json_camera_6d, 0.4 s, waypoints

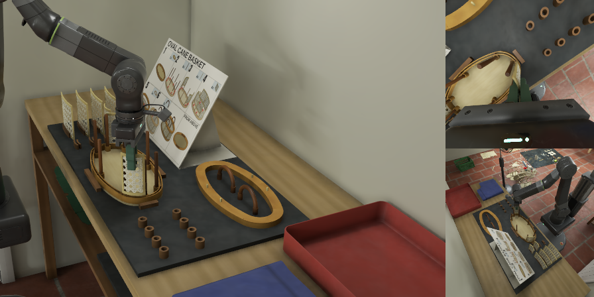R -226 39 1481, -3 90 44, -12 43 -90, 3. Base. Camera 824, 4 -90 -44
{"arm": {"position": [-0.226, 0.039, 1.481], "rotation": [0.993, 0.081, -0.090, -0.117, 0.430, -0.895], "gripper": 0.003}, "base": [0.000, 0.000, 0.000]}

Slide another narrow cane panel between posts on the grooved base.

{"arm": {"position": [-0.225, 0.044, 1.485], "rotation": [0.992, 0.083, -0.091, -0.118, 0.430, -0.895], "gripper": 0.000}, "base": [0.000, 0.000, 0.000]}
